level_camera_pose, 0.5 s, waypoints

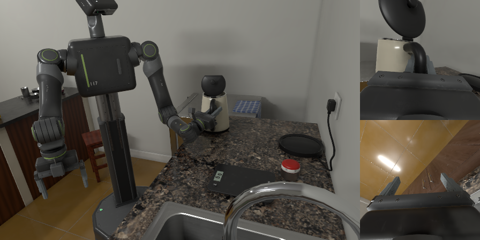R -399 491 623, 0 100 0, 92 0 39, 110. L 154 430 1092, 71 -30 64, 67 -1 -75, 23. Camera 580, -3 40 92, 100 6 0
R400623406500600500592500539110 L538608523571470564567499425023

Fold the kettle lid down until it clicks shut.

R409618404504600504594494532101 L538602522570464561565499424000
